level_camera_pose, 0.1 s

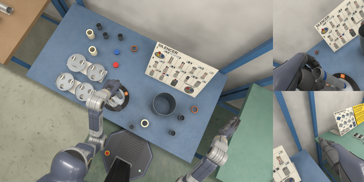R 453 923 13, -8 76 64, 99 0 12, 29, tips 55 104 74, 26 141 100, 4 154 102, -17 145 97, -40 123 85. L -111 967 179, 2 100 0, -46 1 -89, 28, tips 15 -27 124, 21 -70 125, 4 -69 125, -13 -64 121, -27 -66 109. Base. Camera 1260, 1 98 18, 100 -1 0
R613731253492576564599500512029t500500500i500500500m500500500r500500500l500500500 L472742295502600500454501411028t500500500i500500500m500500500r500500500l500500500 B500500500

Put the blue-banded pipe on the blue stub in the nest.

R613731253492577564599500512028i500502496 L472742295502600500454500411013t502476492i499517495m501509497
